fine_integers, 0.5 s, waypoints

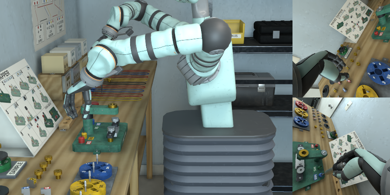R 419 -54 263, 0 -1 -100, 80 60 0, 20, tips 13 22 104, 20 56 106, 5 54 105. L 403 454 218, 0 0 -100, -94 34 0, 19, tips 13 -24 105, 20 -55 105, 5 -55 105. Base. Camera 127 1760 617, 6 -96 -26, -100 -6 -1
41901,-5373,26259,14006,28080,-85,2013,1348,2209,10429,2037,5560,10582,465,5406,10494,40283,45407,21827,18023,-25726,9,1870,1254,-2387,10459,2012,-5540,10525,526,-5494,10504,0,0,0

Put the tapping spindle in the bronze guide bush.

37076,4130,27034,11177,29402,-11,507,1432,4037,9834,1838,4361,10183,452,4649,10183,40266,45447,21805,18021,-25731,6,1940,1239,-2311,10440,2013,-5558,10529,523,-5468,10463,4,12,0
